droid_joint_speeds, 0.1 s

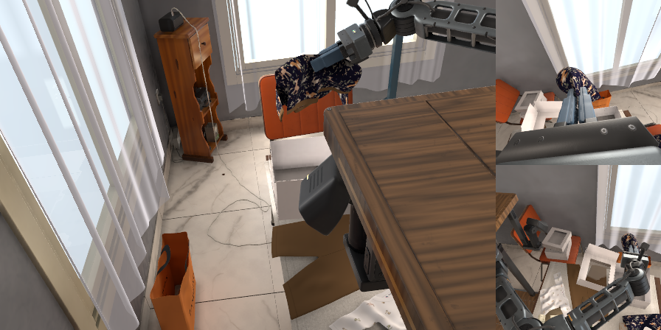R joints 42 102 -88 85 -23 50 -63, 919 183 1198, 5 91 -41, 100 -5 -1, 9. Torso joints 302. Camera -5 376 1600, 81 0 -59, -7 -99 -10

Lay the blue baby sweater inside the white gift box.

[-0.27, -0.30, -0.10, -0.49, -0.13, 0.17, -0.26, 0.95, 0.000]
